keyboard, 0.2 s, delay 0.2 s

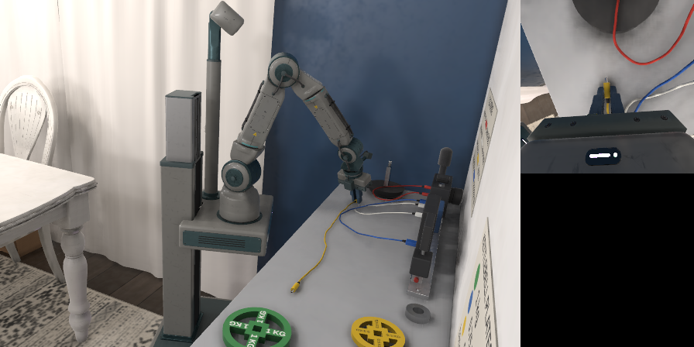R 392 583 1455, 29 91 31, 73 0 -69, 10. Base. Camera 599, 2 33 94, 100 -6 0

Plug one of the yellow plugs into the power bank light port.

> d7 r32 s17 e6 x10
